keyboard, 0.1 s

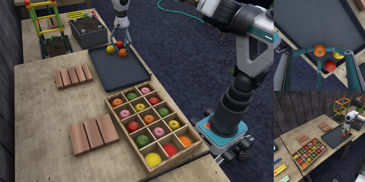R -80 675 1027, 0 100 0, -67 0 74, 53, tips 0 -33 200, 28 16 199, -28 16 199. Base. Camera 736, 0 71 70, 100 -1 0

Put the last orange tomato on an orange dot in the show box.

> f5
